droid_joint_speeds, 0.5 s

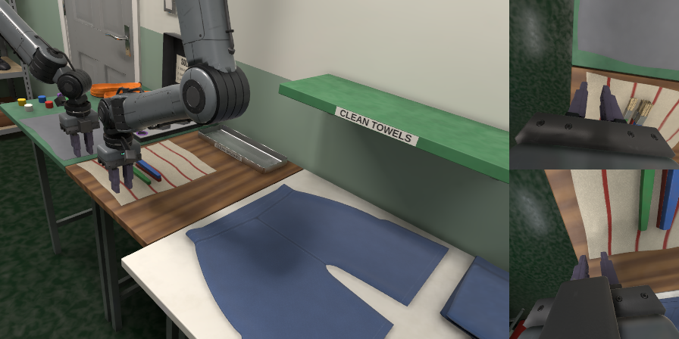R joints -1 29 -92 100 7 -71 -3, 26 -53 871, 0 0 -100, 100 -3 0, 25. L joints -34 39 -52 108 14 -58 -42, 32 181 871, 0 0 -100, 100 -3 0, 26. Torso joints 696. Base. Camera -375 -827 1426, 67 55 -49, 68 -72 12

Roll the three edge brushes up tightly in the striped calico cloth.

[-0.03, -0.10, 0.09, -0.28, -0.08, 0.18, 0.00, 0.80, 0.07, -0.12, 0.02, -0.28, -0.10, 0.15, 0.03, 0.80, 0.000, 0.000, 0.000, 0.000]
